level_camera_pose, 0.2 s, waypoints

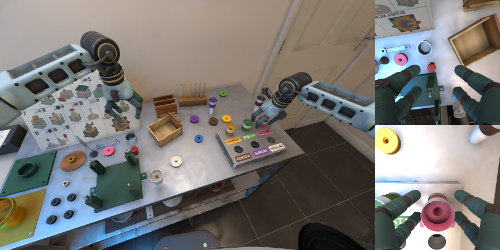R 332 501 441, -4 98 17, 95 -1 32, 47, tips 19 -31 131, 19 32 131, -19 32 131, -19 -32 131. L -212 382 376, 0 100 0, 99 0 14, 48, tips 19 32 131, 19 -32 131, -19 -32 131, -19 32 131. Base. Head -8 50. Camera 1420, 0 77 64, 100 0 0
R583625360496598517595499532047t500500500i500500500m500500500r500500500 L447595344500600500599500514048t500500500i500500500m500500500r500500500 B500500500 E500500

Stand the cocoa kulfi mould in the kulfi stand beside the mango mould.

R583618361496598517595499532047
